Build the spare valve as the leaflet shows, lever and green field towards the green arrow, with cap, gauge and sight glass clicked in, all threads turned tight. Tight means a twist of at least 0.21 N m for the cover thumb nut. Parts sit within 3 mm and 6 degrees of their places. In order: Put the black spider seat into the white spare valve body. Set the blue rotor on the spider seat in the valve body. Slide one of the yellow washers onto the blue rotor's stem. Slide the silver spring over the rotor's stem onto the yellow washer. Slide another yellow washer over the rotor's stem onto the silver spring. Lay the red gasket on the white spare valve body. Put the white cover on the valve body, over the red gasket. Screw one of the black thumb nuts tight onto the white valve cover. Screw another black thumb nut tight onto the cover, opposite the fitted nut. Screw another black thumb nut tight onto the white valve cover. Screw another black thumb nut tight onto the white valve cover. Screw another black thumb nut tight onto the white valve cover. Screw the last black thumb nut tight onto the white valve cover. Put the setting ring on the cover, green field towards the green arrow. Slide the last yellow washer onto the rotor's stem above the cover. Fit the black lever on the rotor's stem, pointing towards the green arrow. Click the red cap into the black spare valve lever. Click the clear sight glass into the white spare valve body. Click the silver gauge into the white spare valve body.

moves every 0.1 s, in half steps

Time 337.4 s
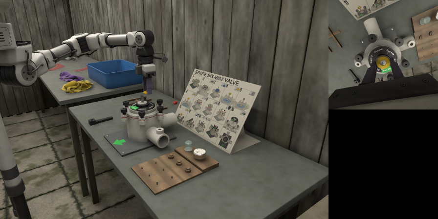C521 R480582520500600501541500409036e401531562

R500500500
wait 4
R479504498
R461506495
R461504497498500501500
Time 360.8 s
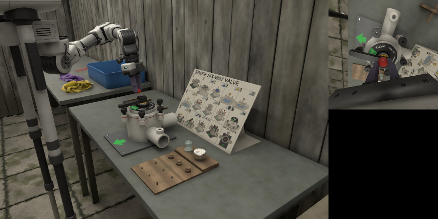C521 R469581522513599493545500590024e420521606

R528502481502500501500e536502481
R528502481
R517502487
R505504496
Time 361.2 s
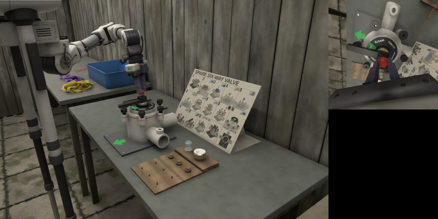C521 R474581519512599495545499589024e426521602

R502508499
R500510500
R500510500
R500510500
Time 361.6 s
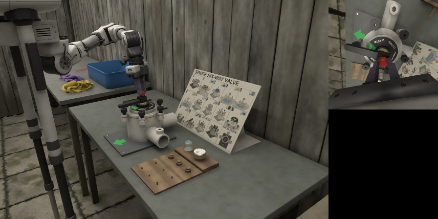C521 R474583519512599495545499590024e426522602

R500512500
R500514500
R500518500
R500524500
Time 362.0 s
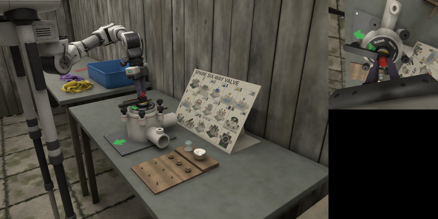C521 R474584519513599494545499589024e426523603

R500530500
hold
hold
R500514500
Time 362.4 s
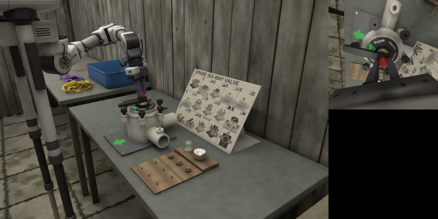C521 R474584519513599494545499590024e426523603

R500502500
R500496500
R500494500
hold
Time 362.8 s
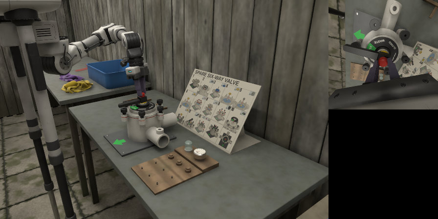C521 R474584519512599495545499589024e426523602

R500496500
hold
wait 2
R500500500
R500502500500500500514
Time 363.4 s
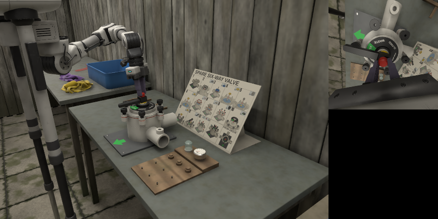C521 R474584519512599495545499590024e426522602

hold
hold
hold
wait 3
R498502501
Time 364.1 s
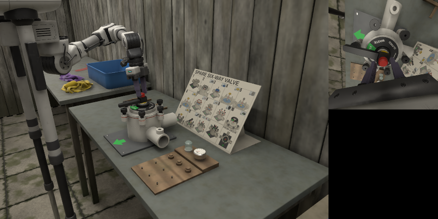C521 R474584519512599495545500590038e426523602

hold
hold
hold
R501472498500500500512
R508450491
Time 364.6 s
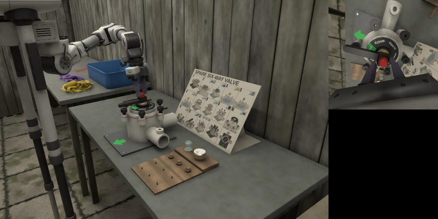C521 R474583519512599495545500590038e426522602

R531458470501500502500
R558488449502500506500
R573518436502500506500
R574536434502500506500
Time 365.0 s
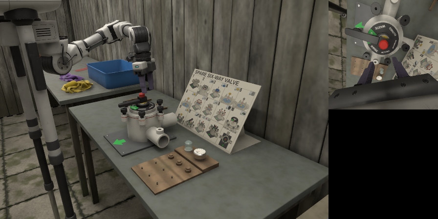C521 R483579510509599495545500590050e437519593

R572546433503500503500
R572550434503500503500
R568556436501500504500
R568562440501500504500
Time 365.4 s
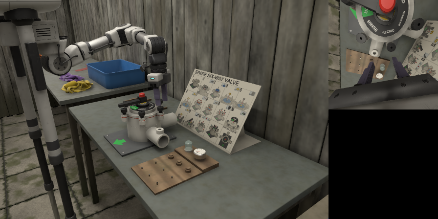C521 R498589497505600497545500590050e452524578

R564568443501500504500
R562572444501500504500
R560574444
R562572444501500502500
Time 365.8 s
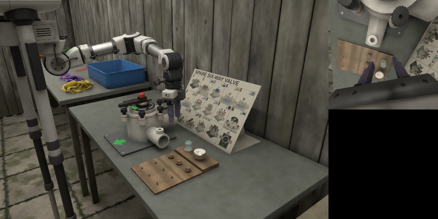C521 R510603485502600498544501590050e463533562

R562572444503500503500
R557568447
R536546466501500502500
hold
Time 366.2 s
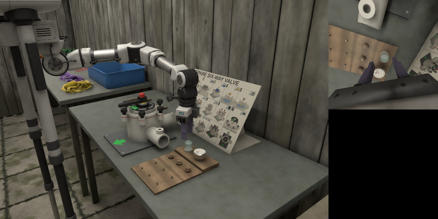C521 R521615475499600500545500590050e468542547

R502502501
hold
hold
hold
hold
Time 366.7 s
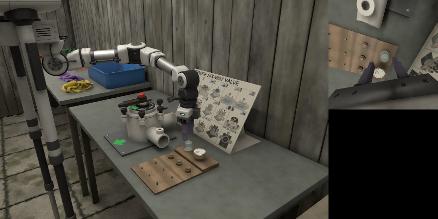C521 R521616475500600500545500590050e468542547

R505520503
R510542505501500498500
R507556504
R502552501
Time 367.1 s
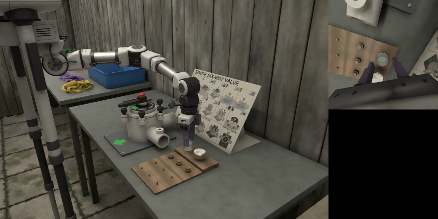C521 R523624476501600500545499590050e469545546

R499536498
R500522500
R500508500
hold
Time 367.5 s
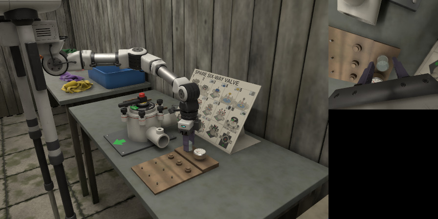C521 R523628476501600500545499590050e469548545

hold
R500498500500500500468
hold
R500500500
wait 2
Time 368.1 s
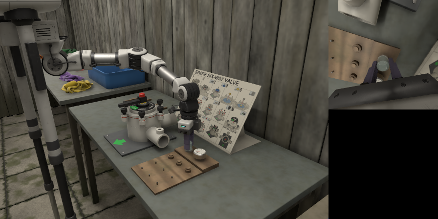C521 R522628476501600500545499590031e469548545

hold
hold
hold
R499470502
R494438508
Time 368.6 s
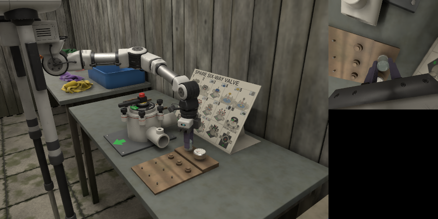C521 R522624476501600500545500590028e469547546

R482412522500502500500
R465408538501504502500
R454406549501506502500e475450570
R448408555501506502500
